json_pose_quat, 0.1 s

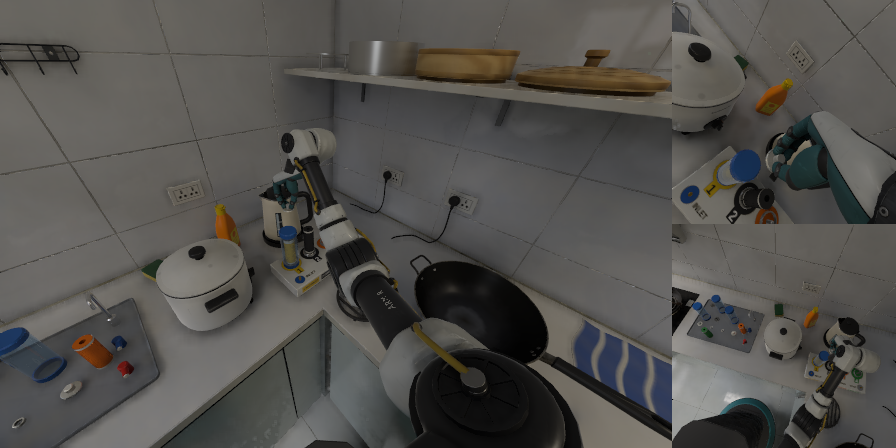R 617 -416 1087, 0 0 -100, 95 32 0, 7, tips 15 35 124, 23 57 126, 6 58 125, -10 43 56, -22 42 51. Base. Head -45 34. Camera 73 -68 1465, 56 -59 -58, -71 -71 2
{"arm": {"position": [0.617, -0.416, 1.087], "rotation": [0.000, 0.582, 0.813, 0.000], "gripper": 0.007, "thumb": [0.015, 0.035, 0.124], "index": [0.023, 0.057, 0.126], "middle": [0.006, 0.058, 0.125], "ring": [-0.010, 0.043, 0.056], "little": [-0.022, 0.042, 0.051]}, "base": [0.000, 0.000, 0.000], "head": [-0.787, 0.591]}

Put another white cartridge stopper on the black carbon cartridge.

{"arm": {"position": [0.616, -0.425, 1.074], "rotation": [0.000, 0.587, 0.809, 0.000], "gripper": 0.000, "thumb": [0.018, 0.052, 0.118], "index": [0.022, 0.046, 0.122], "middle": [0.005, 0.051, 0.122], "ring": [-0.011, 0.043, 0.056]}, "head": [-0.786, 0.592]}
